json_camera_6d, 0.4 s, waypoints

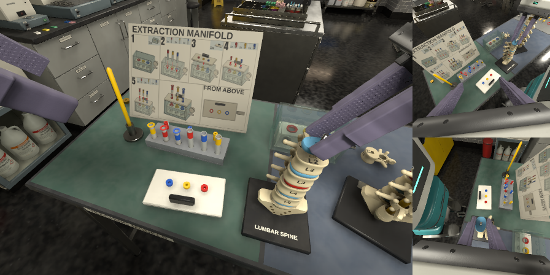R 158 3 257, -49 55 67, 24 -65 72, 30. L -169 -59 192, 46 25 85, 66 54 -52, 106. Base. Head 5 46. Camera 441, 0 -69 -72
{"right": {"position": [0.158, 0.003, 0.257], "rotation": [-0.835, -0.516, -0.191, 0.241, -0.655, 0.716], "gripper": 0.030}, "left": {"position": [-0.169, -0.059, 0.192], "rotation": [0.589, -0.804, -0.079, 0.664, 0.538, -0.519], "gripper": 0.106}, "base": [0.000, 0.000, 0.000], "head": [0.088, 0.806]}

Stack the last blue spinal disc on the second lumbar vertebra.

{"right": {"position": [0.158, 0.012, 0.265], "rotation": [-0.842, -0.494, -0.217, 0.241, -0.704, 0.668], "gripper": 0.000}, "left": {"position": [-0.169, -0.059, 0.192], "rotation": [0.589, -0.804, -0.080, 0.664, 0.538, -0.519], "gripper": 0.106}, "base": [0.000, 0.000, 0.000], "head": [0.088, 0.806]}
